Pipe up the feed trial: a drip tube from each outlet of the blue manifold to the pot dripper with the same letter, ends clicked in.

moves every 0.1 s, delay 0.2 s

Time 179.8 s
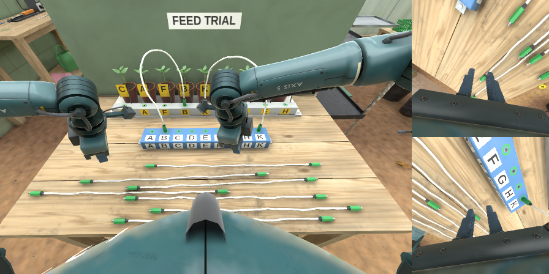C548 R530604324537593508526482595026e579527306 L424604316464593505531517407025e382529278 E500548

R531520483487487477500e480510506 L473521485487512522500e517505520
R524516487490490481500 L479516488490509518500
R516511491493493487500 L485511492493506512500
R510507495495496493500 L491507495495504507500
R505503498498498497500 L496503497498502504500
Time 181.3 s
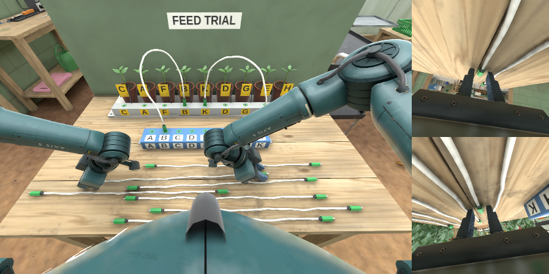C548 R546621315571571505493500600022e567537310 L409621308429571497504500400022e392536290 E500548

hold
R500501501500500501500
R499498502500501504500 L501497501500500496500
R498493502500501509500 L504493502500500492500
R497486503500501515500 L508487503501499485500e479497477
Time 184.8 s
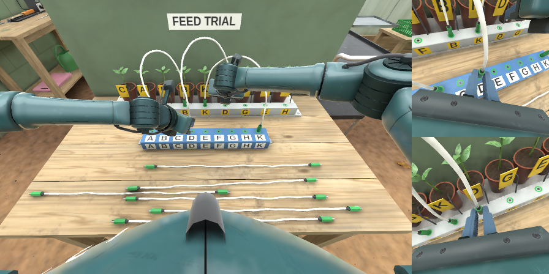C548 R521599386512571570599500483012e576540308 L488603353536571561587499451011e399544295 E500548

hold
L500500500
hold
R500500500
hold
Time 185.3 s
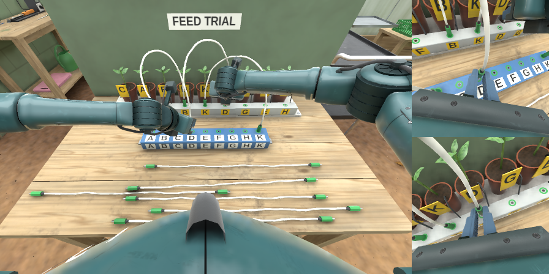C548 R521601388512571570599500484012e575543309 L488604354535571561587499451011e400545296 E500548

R500501500 L500501500
R499503500 L500503500
R499505501 L500505500
R499508502 L500507500
R499510502 L501509499
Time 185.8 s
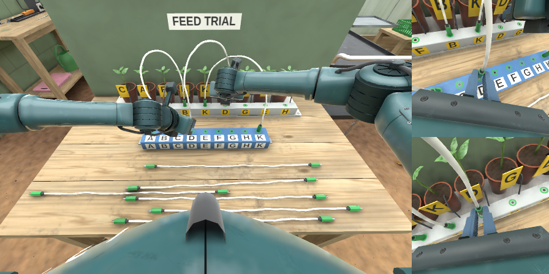C548 R521602388512571570599500484012e575543309 L488605354535571561587499451011e400546296 E500548

R499510501 L501509499500500501500
R500509500 L500510500
R500510500 L499512500498499501500
R500512500499500500500 L498514498497499501500
R500515500497500501500 L498519498496500502500
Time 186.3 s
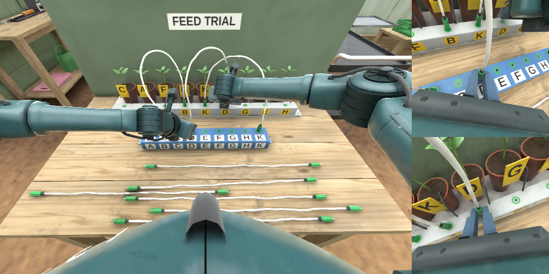C548 R521607389512571570599500484012e573546309 L489610353535571561587500451011e401549296 E500548

R500521499495500501500 L497524497495500503500
R499526499494500501500 L497527496493500503500
R499531498493500501500 L497529496
R500534498492499501500 L497526496493500503500
R499534498
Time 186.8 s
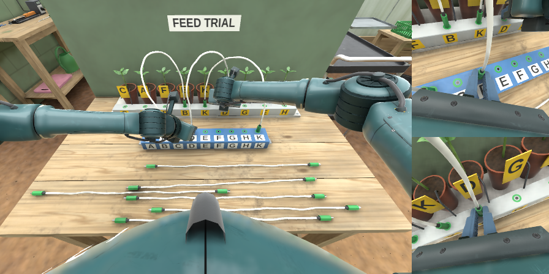C547 R521610390511572569599501483012e572549310 L489612355535571561587500451011e401551298 E500548

hold
R500531498 L497524496
R500527498493499500500 L497521497493499503500
R500521499495500500500 L498516498495499502500
R500512499497500500500 L498509499497500501500e500497501
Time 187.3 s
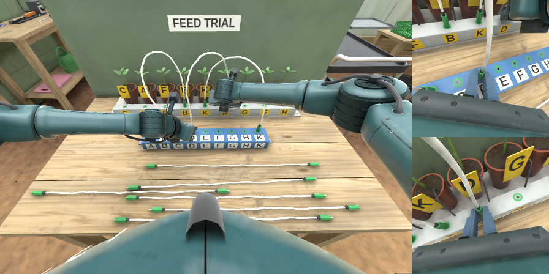C547 R521610390511571569599500484012e572549310 L489612355534571562587501451011e401551298 E500548

R500505500499499500500e501496500 L499502500499500500500e499495501
R500499501500499500500 L499498501500500500500
R500496501501500500500 L499495501501500499500
R500495501
hold
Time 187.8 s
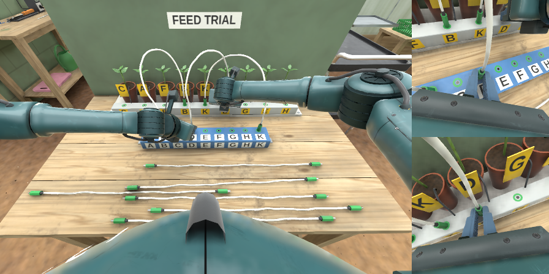C548 R521609388511571570599500484012e573546309 L489611353535571562587500450011e401549296 E500548

hold
R500495501502500499514 L500495501501499499514
hold
L499496500501500500500
hold
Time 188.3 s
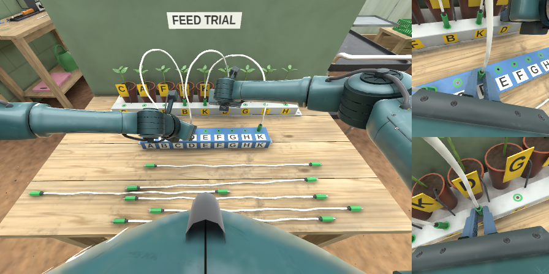C548 R521607389512570571599500484022e573546309 L489610354535570562587499451022e401549296 E500548

R500503498 L500500500
R499501495 L499497497
R499500489 L497492494
R497499480 L495486492
R496497471 L494480489
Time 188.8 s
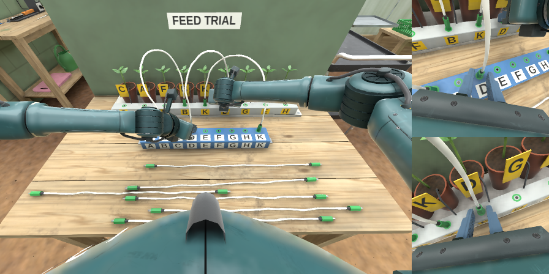C548 R520608386512570571599500484026e574546309 L488608352535570562587500451025e399548295 E500548

R495494461499499499500 L493475486499500501500
R495490453497498498500e514488497 L491473484498502503500e489477494
R497484449496496497500e514483497 L490474482497504506500
R502480450493494494500 L488479480495505509500
R510479454490491491500 L488486479493507512500
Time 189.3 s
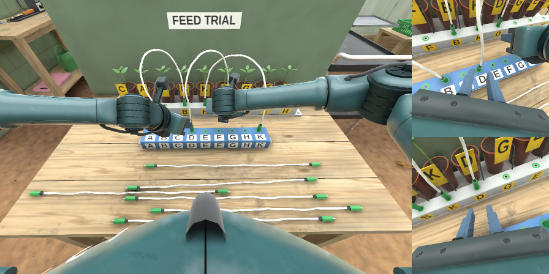C548 R518604368511571569599498486026e580543307 L484596346534572560586502449025e395541292 E500548

R517482459487487489500 L487493479491508515500
R525488465484484487500 L487500482490509517500
R532494471482483485500 L487505485489511519500
R537501475480481483500e523482485 L486509488488511520500
R541505478479480482500e524485484 L487511489488511520500
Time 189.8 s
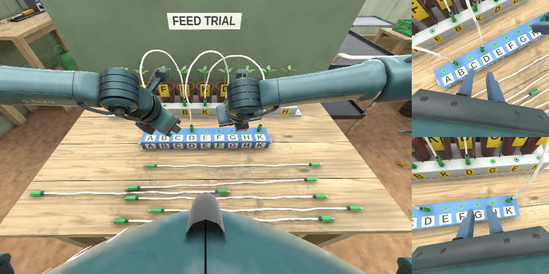C548 R529595344513584553596476515026e594531301 L476592334519589542573516434025e394528291 E500548

R542506479479480483500 L487511490488511520500
R543506479480480483500 L486511490488511520500
R543507480480480483500 L486512491488511520500
R542510482480480482500 L487513491488512521500
R542513485480480482500 L487516492488512521500
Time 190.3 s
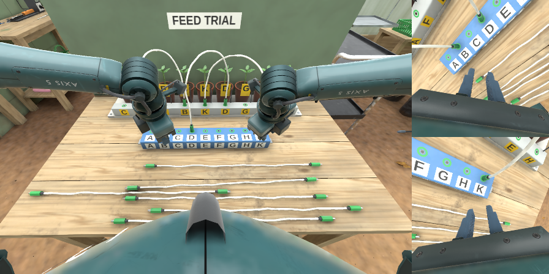C548 R552598332527593526571462560026e605526293 L469597329490598519550522416025e404524297 E500548

R542515488480480482500 L486517493488512521500
R542518491480480483500 L486519493488512521500
R541520493480480483500e499503502 L486520493488512521500e532506513
R540520494480481483500 L486520494488511521500
R537518496481481484500 L487519495489511520500
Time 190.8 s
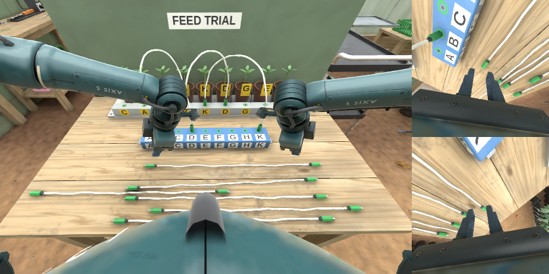C548 R575607326551586506531475592026e608528291 L461607324455589504521515403025e420526305 E500548

R533516496484484486500 L490516496490510517500
R527513497488487488500 L492512497492508513500
R518509498491490492500 L494508498495505509500
R511505499494494495500 L496506499497503506500
hold
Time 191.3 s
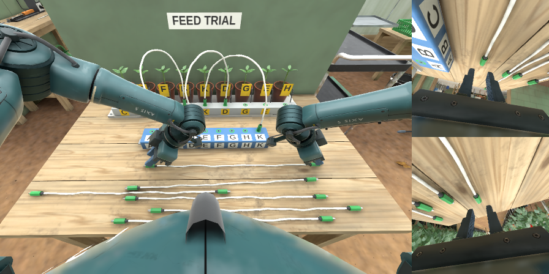C548 R591614324569572501500498600026e606531293 L456614322431573499502501400025e432532309 E500548

hold
L500500500500500500500
hold
R500501500 L500501499
R499505500 L500504499
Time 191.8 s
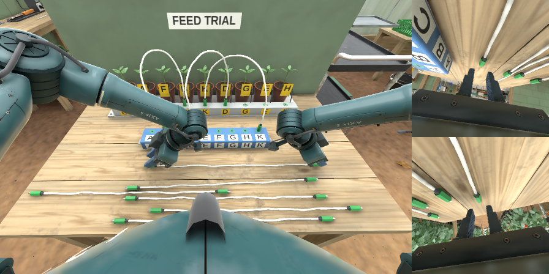C548 R592615324571571501499500600026e606531293 L456615322429571499501500400025e434533309 E500548

R499509500e502510500 L499509499
R499512500e502515500 L499513500
R500514500 L500514500
R500511500 L500511500
R500507500500499500475 L500507500500500500475
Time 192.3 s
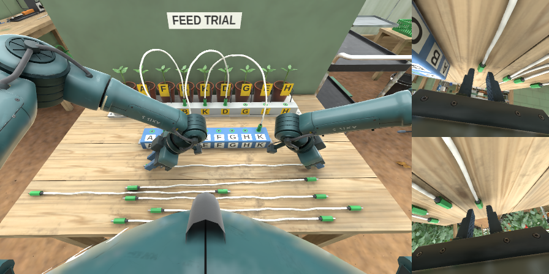C548 R592619324571571501499500600026e606535294 L455619322429571499501500400025e434536309 E500548

hold
L500501500
hold
hold
hold
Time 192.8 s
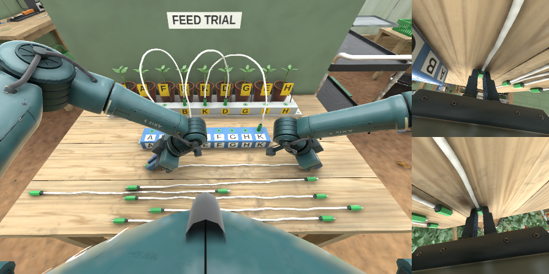C548 R592621324571571501498500600012e606536294 L455621322429571499501500400011e435537309 E500548

R499499500500500501500 L500500501500500499500
R498496501500500505500 L501497501500500495500
R495491501500500510500 L501491501500500490500
R489485501500501516500 L501484502501500484500
R483480501500502522500 L499480503501499477500
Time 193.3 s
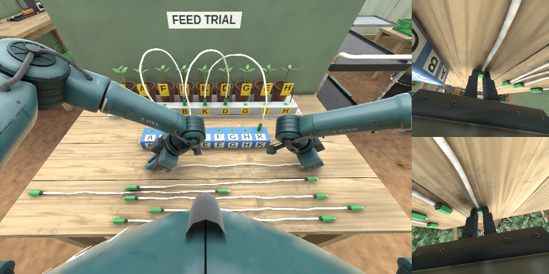C548 R591620324567574501498500600012e607536293 L456620322433574499501500400011e433536309 E500548

R476477501501503529500 L497476504501498471500
R469475501502504533500 L496474504501497468500
R463474501502507533500 L494474504502496467500e436492461
R458474500503509533500 L493475504503494467500e439500455
R453475498504511532500 L492475504503492468500
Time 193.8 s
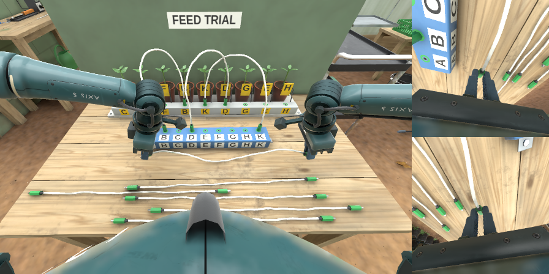C548 R576607324518598500506499600012e621531277 L454607324482598500506501400011e399527294 E500548

R450477498506514531500 L491476504504491470500
R449479501507517528500 L490476508505489472500
R449480505508520526500e503502494 L487475514506487474500
R450484511509523523500e498499502 L482474523507485476500
R452487516510525519500e494500511 L478474532507483479500
